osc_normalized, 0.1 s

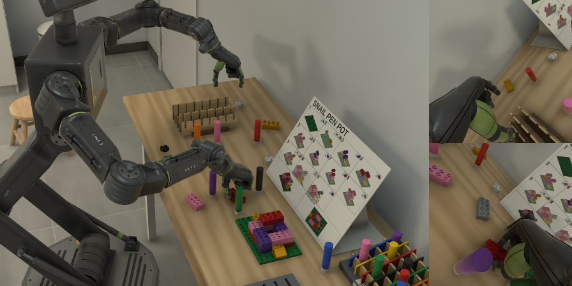R 536 -149 24, 1 0 -100, 78 63 1, 15, tips 15 25 124, 15 67 125, 6 43 72, -10 40 64, -21 39 58. L 500 280 183, -1 0 -100, -100 1 1, 50, tips 15 -3 125, 15 -92 125, 7 -44 74, -10 -41 66, -21 -39 60. Base. Camera 511 -1603 1143, -3 84 -54, 100 4 2

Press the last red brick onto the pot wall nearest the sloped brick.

[0.000, 0.000, 0.000, 0.000, 0.000, 0.000, 0.99, 0.005, 0.014, -0.003, 0.000, 0.000, 0.000, 0.000, 0.000, -0.007, 0.000, 0.000, -0.010, 0.000, 0.000, 0.000, 0.000, 0.000, 0.000, 0.000, 0.000, 0.000, -0.04, 0.000, 0.000, 0.000, 0.000, 0.000, 0.000, 0.000, 0.000, 0.000, 0.000, 0.000, 0.000, 0.000, 0.000, 0.000, 0.000, 0.000, 0.000]
